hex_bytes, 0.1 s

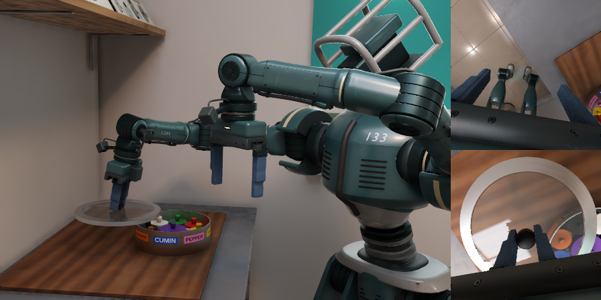R -272 352 1284, -19 98 5, 29 0 96, 27. L 25 208 922, 0 100 0, -61 0 79, 110. Base. Camera 1361, 0 15 99, 100 -3 0

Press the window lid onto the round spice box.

7588EA7D5800800800FFF800800800800800800000800800800
